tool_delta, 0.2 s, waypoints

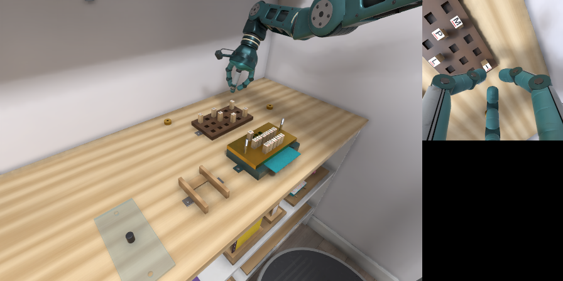R 98 347 759, -17 96 21, 36 -14 92, 22, tips 0 -19 152, 17 10 152, -17 10 153. Base. Camera 1261, 2 63 78, 100 -2 0

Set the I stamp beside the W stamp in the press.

R494496526500500500499t500500500i500500500m500500500 B500500500
